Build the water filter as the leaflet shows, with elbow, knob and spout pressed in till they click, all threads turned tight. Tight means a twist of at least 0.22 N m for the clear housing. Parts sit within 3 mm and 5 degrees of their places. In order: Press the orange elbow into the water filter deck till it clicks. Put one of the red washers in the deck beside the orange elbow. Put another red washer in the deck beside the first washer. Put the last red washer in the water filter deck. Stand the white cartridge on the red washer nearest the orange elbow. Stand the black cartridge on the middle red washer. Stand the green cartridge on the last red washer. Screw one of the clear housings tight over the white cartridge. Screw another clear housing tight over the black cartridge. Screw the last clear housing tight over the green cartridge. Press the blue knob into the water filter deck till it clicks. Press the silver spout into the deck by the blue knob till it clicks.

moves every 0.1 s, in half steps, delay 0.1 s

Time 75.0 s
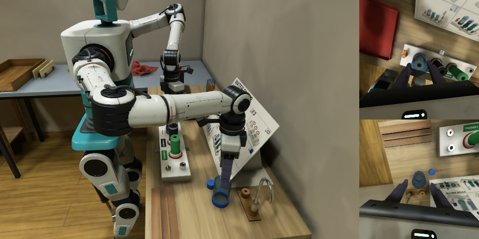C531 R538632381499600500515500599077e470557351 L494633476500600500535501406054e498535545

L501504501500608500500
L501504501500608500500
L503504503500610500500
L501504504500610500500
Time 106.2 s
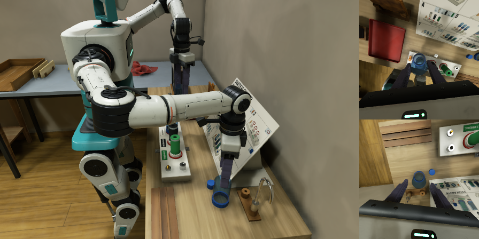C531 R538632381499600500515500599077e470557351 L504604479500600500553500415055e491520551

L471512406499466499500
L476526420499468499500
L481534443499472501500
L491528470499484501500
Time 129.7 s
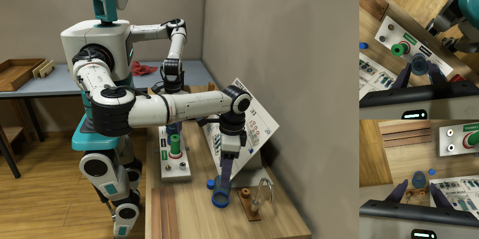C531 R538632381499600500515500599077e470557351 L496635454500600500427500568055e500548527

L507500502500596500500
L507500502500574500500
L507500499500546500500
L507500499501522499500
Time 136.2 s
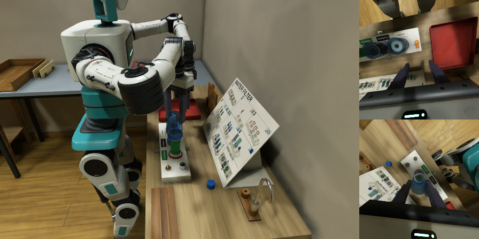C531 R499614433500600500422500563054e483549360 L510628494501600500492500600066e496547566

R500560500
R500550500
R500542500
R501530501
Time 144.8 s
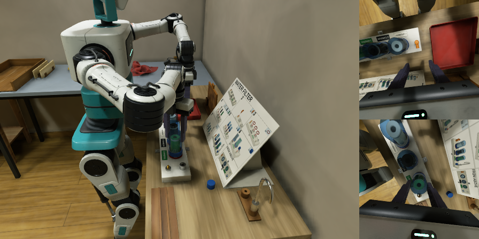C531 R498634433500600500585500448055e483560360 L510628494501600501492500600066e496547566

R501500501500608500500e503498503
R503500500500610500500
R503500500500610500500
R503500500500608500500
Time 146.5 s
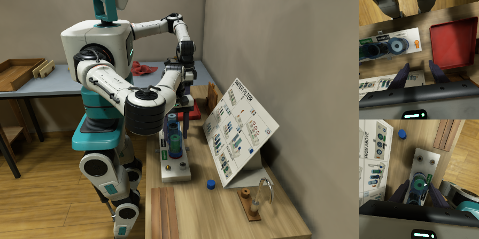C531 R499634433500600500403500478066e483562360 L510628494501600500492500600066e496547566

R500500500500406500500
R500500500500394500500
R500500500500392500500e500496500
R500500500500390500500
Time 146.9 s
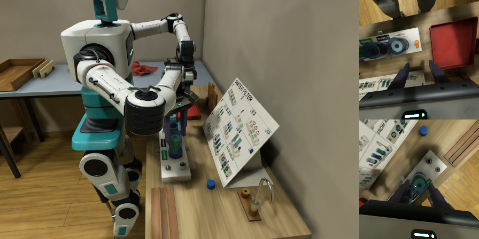C531 R499634434500600500429500430066e483562360 L510628494501600500492500600066e496547566

R500500500500392500500
R500500500500392500500e500494500
R500500500500392500500
R500500500500392500500
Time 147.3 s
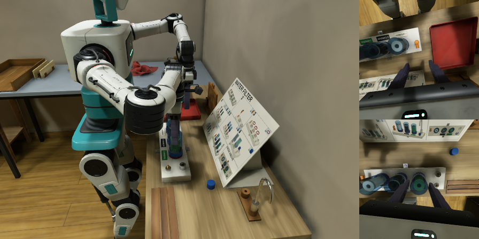C531 R499634433500600500505500400066e483561360 L510628494501600501492500600066e496547566

R500500500500392500500e500494500
R500500500500392500500
R500500500500392500500
R500500500500392500500
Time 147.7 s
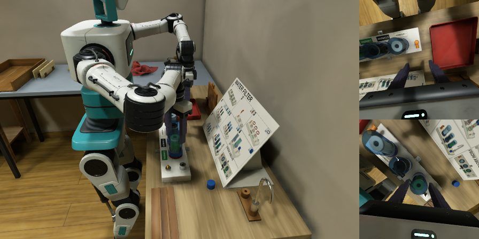C531 R499634433500600500577500436066e483560360 L510628494501600500492500600066e496547566

R500500500500392500500e501490501
R500500500500390500500
R500500500500390500500
R500500500499392501500
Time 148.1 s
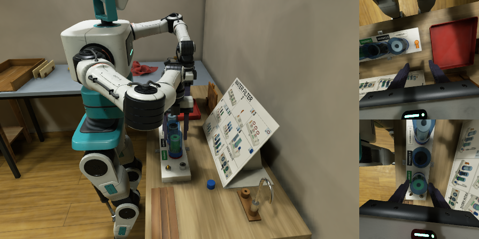C531 R499634434500600500599500515066e483559360 L510628494501600500492500600066e496547566

R500500500499392501500
R500500500500392500500
R500500500500392500500e500492497
R500500500500392500500
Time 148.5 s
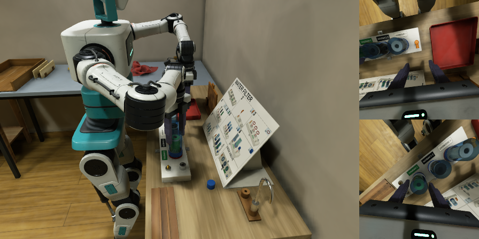C531 R499634433500600500556500583066e484559360 L510628494501600500492500600066e496547566

R500500500500400500500
R500500500500438500500
R500500500500478500500
hold
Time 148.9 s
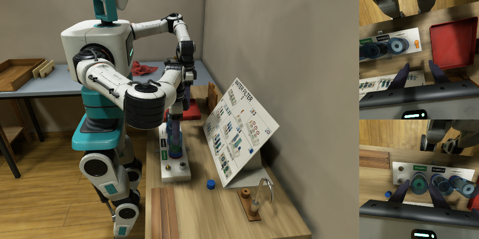C531 R499634434500600500491500600066e484558360 L510628494501600500492500600066e496547566

R500500500500500500482
hold
hold
hold
hold
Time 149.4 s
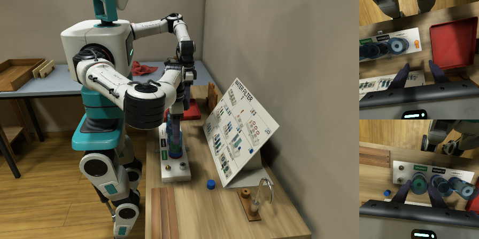C531 R499634434500600500489500599055e484559360 L510628494501600500492500600066e496547566

hold
R500500500500508500500
R500500500500548500492
R500500500500588500500e501498501
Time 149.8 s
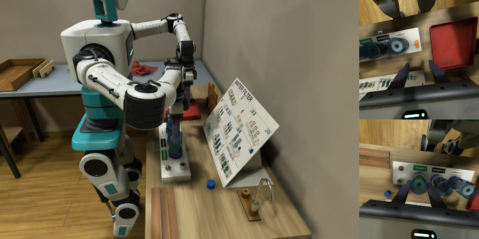C531 R499634434500600500505500600055e484559360 L510628494501600500492500600066e496547566

R500500500500604500500
R500500500500608500500
R500500500500608500500
R500500500500608500500e500502500
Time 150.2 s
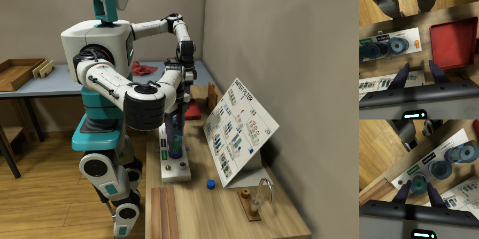C531 R499634433500600500569500572055e483559360 L510628494501600501492500600066e496547566

R500500500500610500500
R500500500500610500500
R500500500500608500500e501498501
R501500501500608500500
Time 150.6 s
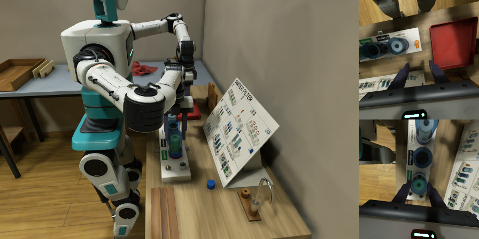C531 R498634433500600500600500497055e483560360 L510628494501600500492500600066e496547566

R501500501500608500500
R501500501500608500500
R501500501501608499500
R501500501501608499500e499498499
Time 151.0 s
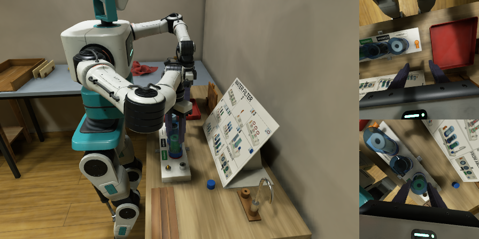C531 R498634433500600500557500418055e483561360 L510628494501600500492500600066e496547566

R503500500501610499500
R503500500501610499500
R503500500501608499500
R503500500501608499500
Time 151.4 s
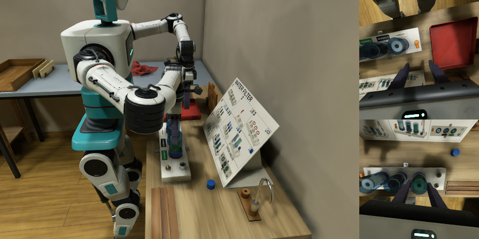C531 R498634434500600500488500401055e483561360 L510628494501600500492500600066e496547566

R503500500501610499500e497498497
R503500500501610499500
R501500499501608499500
R501500499500600500511
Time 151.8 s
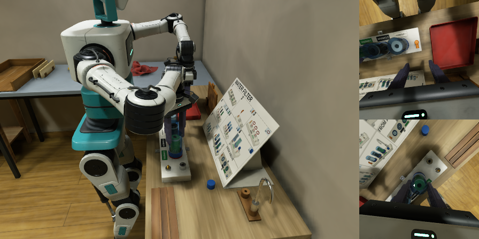C531 R498634434500600500418500443055e483562360 L510628494501600500492500600066e496547566

R501500499500562500500
R501500499499522499500
hold
hold
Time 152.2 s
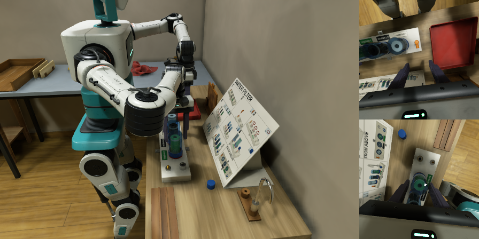C531 R499634433500600499403500478066e483563360 L510628494501600500492500600066e496547566

hold
R500500500500454500500
R500500500500408500500e499490496
R500500500501392501500
R500500500500390500500
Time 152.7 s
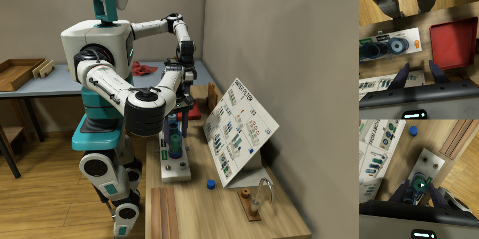C531 R499634433500600499416500446066e483562360 L510628494501600501492500600066e496547566

R499500501500392500500
R499500501500392500500
R500500500500392500500e500490500
R500500500500392500500
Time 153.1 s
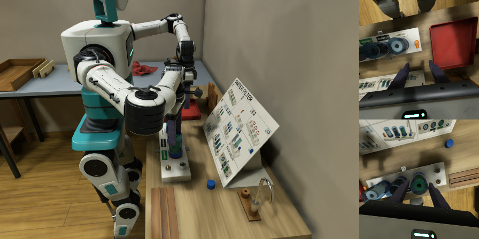C531 R499634434500600500484500401066e483562360 L510628494501600500492500600066e496547566

R500500500500392500500
R500500500500392500500
R500500500500392500500
R500500500500390500500e500496500
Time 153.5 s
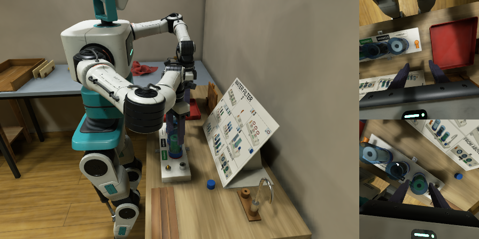C531 R499634434500600500570500428066e483561360 L510628494501600500492500600066e496547566

R500500500500390500500
R500500500500392500500
R500500500500392500500e501490501
R500500500500392500500
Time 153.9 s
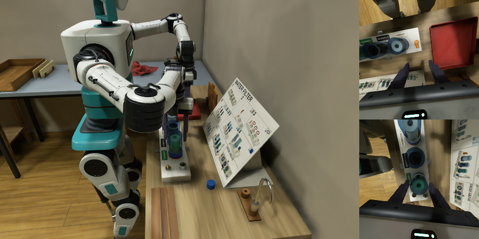C531 R499635434500600500600500504066e483560360 L510628494501600500492500600066e496547566

R500500500500392500500
R499500499499392501500
R500500500499392501500
R500500500500392500500e503492503
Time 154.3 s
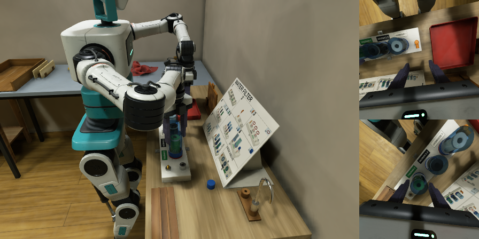C531 R498634433500600500564500577066e484559360 L510628494501600501492500600066e496547566

R500500500500392500500
R501500499500398500500
R500500500500438500500
R500500500500480500500
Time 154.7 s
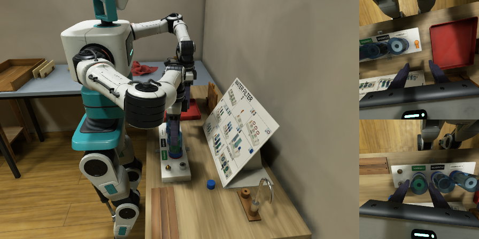C531 R499634433499600500499500600066e484558360 L510628494501600500492500600066e496547566

hold
R500500500500500500482
hold
hold
hold
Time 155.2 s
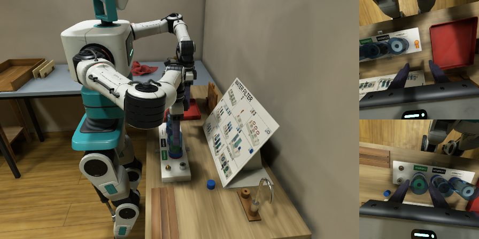C531 R498634433499600500490500599066e484558360 L510628494501600500492500600066e496547566

hold
hold
R500500500500508500500
R500500500500544500492
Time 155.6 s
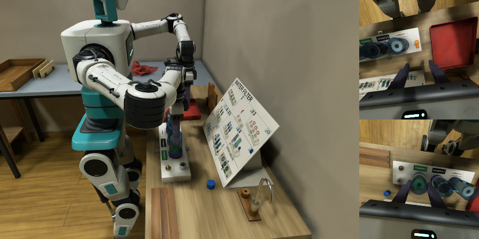C531 R498634434499600500491500600054e484558360 L510628494501600500492500600066e496547566

R500500500500580500500
R500500500500596500500e500498500
R500500500500600500500
R500500500500600500500
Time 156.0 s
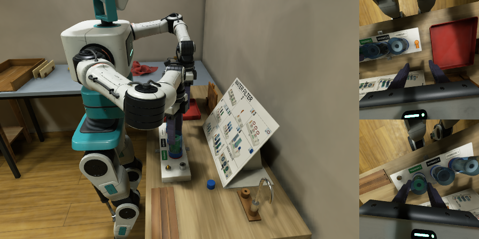C531 R498635434500600500557500582054e484559360 L510628494501600500492500600066e496547566

R500500500500600500500
R500500500500600500500
R500500500500600500500e500498500
R500500500500600500500
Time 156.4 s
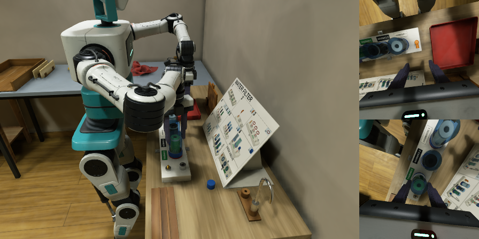C531 R498635434500600500596500529054e483560360 L510628494501600500492500600066e496547566

R500500500500602500500
R500500500500602500500
R500500500500600500500
R500500500500600500500e501498501
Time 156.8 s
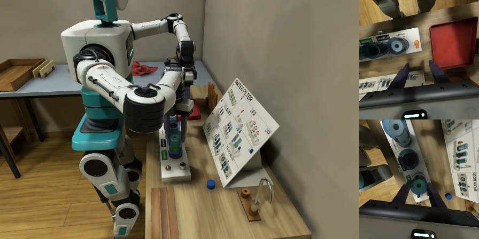C531 R498635434500600500589500454054e483561360 L510628494501600500492500600066e496547566

R500500500500600500500
R500500500500600500500
R500500500500600500500
R501500499500600500500
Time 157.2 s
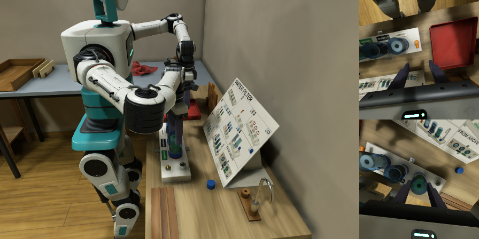C531 R498635434500600500532500405054e483561360 L510628494501600500492500600066e496547566

R501500499500600500500e500500500
R501500499500600500500
R501500499500602500500
R501500499500602500500
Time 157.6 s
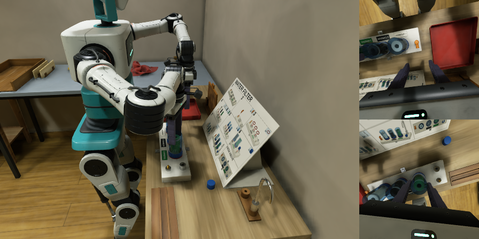C531 R498635434500600500448500415054e483562360 L510628494501600500492500600066e496547566

R501500499500596500500e500502500
R501500499500572500500
R501500499500546500500
R501500499500524500500
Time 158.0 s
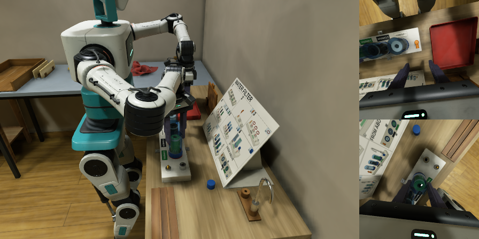C531 R498635434500600500412500452054e483563360 L510628494501600500492500600066e496547566

hold
hold
R501500499500508500512
hold
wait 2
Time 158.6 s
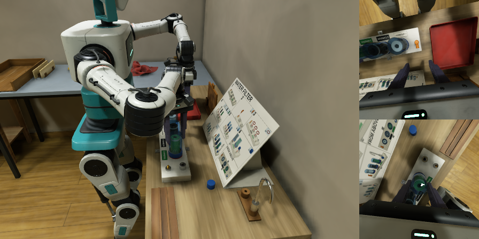C531 R498635434500600500411500455054e483563360 L510628494501600500492500600066e496547566

hold
hold
R499500501
hold
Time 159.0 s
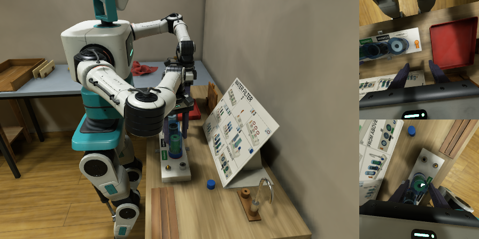C531 R499635433500600500409500458066e483563360 L510628494501600500492500600066e496547566

hold
hold
R500474500
R503452497500498500484
R515462475500490500500
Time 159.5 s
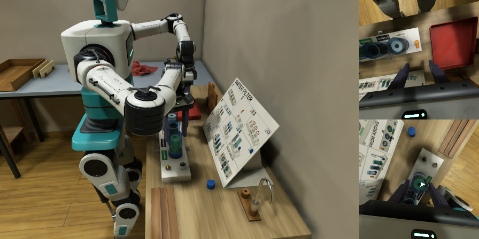C531 R499630433500600500409500458066e483561360 L510628494501600500492500600066e496547566

R529484453500482500500
R544508442500474500500
R551528440500466500500
R554538443500464500500e472502482
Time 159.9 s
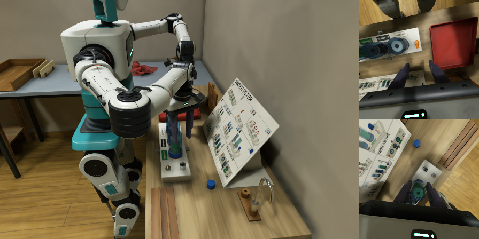C531 R506629423500600500417500444050e477560355 L510628494501600500492500600066e496547566

R555540445500464497500
R555540445500464497500
R554542446499464499500
R556544446499462499500
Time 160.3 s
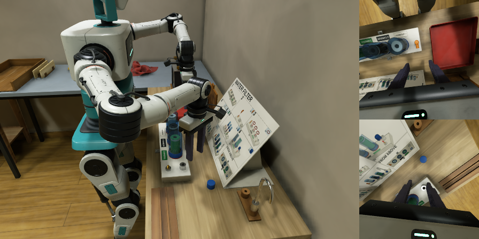C531 R520640409500600500438500421050e472562352 L510628494501600500492500600066e496547566

R556544446500464500500
R551544449500470500500
R542540457500476497500
R523528475500486497500
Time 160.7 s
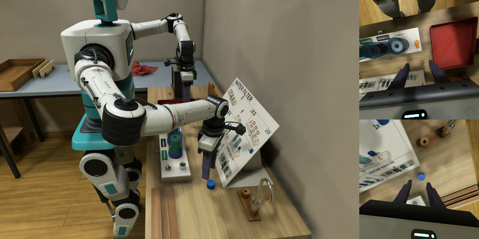C531 R530648399499600500457500410050e473564353 L510628494501600500492500600066e496547566

R507516493
hold
hold
hold
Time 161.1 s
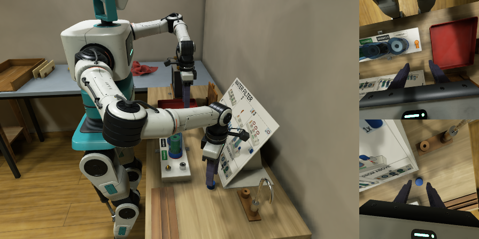C531 R532652397500600500460500408050e473565354 L510628494501600500492500600066e496547566

hold
R503524500
R503546500
R500544500499502501500
R500528500
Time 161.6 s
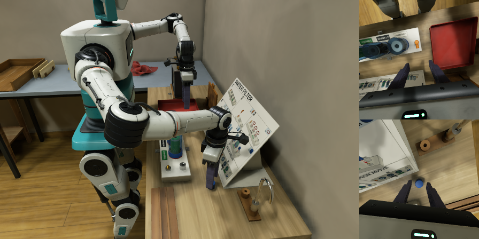C531 R532658397500600500460500408050e475568355 L510628494501600501492500600066e496547566

R501514501499500499500
R500504500
hold
R500498500500500500467
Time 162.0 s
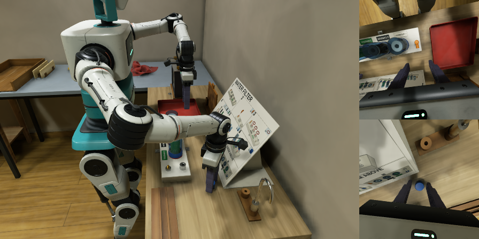C531 R532661397500600499460499408050e475568355 L510628494501600500492500600066e496547566

hold
R500500500
hold
hold
R500500500
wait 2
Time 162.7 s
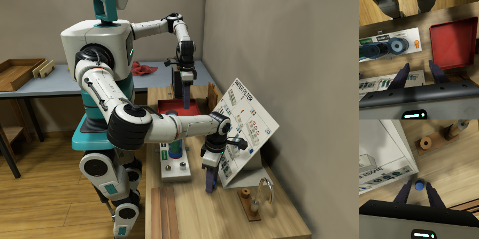C531 R532661397500600499460499408044e475568355 L510628494501600500492500600066e496547566

hold
hold
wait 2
R484478504500492500500
R467454506500482500500
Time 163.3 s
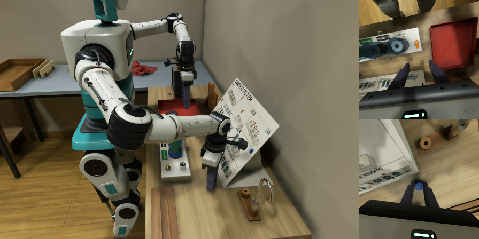C531 R532660397500600499461499408029e474568354 L510628494501600500492500600066e496547566

R447440512500470500500
R430438517501456501500
R419448522501450501500
R412464529500448503500
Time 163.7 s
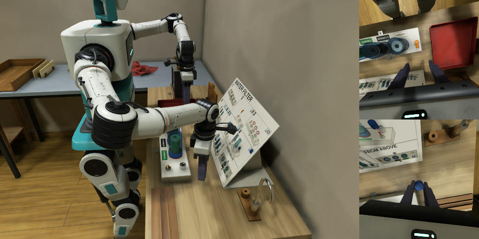C531 R519647400501600500487500401029e464563349 L510628494501600500492500600066e496547566

R409480535500446503500
R410494536500448503500
R420506535500456503500
R434514533501468501500
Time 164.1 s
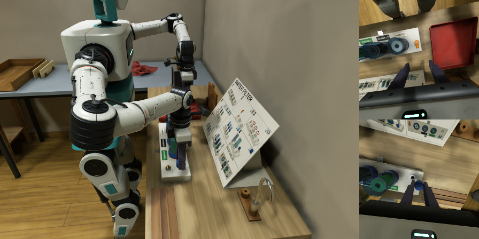C531 R501643407501600500522499402029e459562347 L510628494501600500492500600066e496547566

R461516520501484501500
R487512507
hold
hold
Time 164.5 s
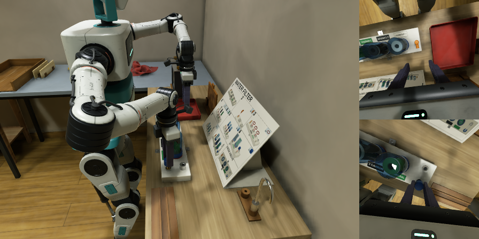C531 R492646411500600500536500407029e458563347 L510628494501600500492500600066e496547566

hold
R501502501
R501506501500498500500
R499510501
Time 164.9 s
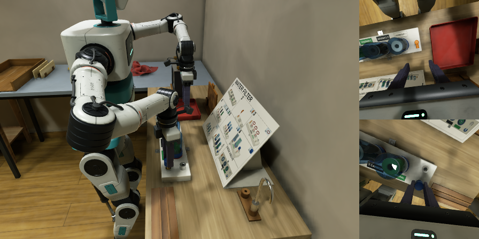C531 R492647412500600500537500407029e458563347 L510628494501600500492500600066e496547566

R499510501e506494500
R500510500
R503510500
R500512500
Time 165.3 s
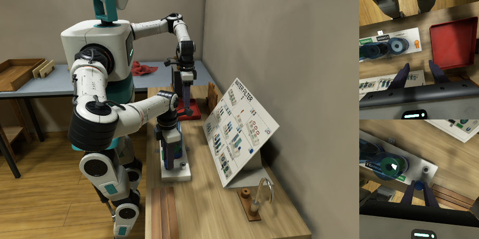C531 R492649412500600500537500407029e459562347 L510628494501600500492500600066e496547566

R500512500
R500512500
R500512500
R500514500
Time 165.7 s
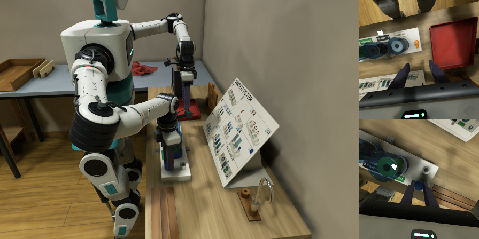C531 R492651412500600500537500407029e460563347 L510627494501600500492500600066e496547566

R500520500
R500524500
R500530500
R500534500
R500500500
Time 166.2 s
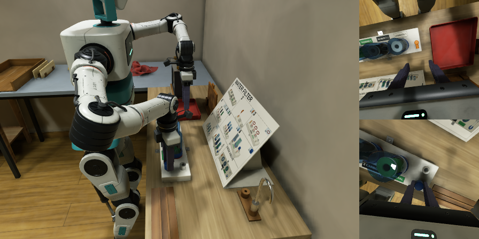C531 R492651412500600499537499407029e460563347 L510628494501600500492500600066e496547566

R500496500
hold
hold
hold
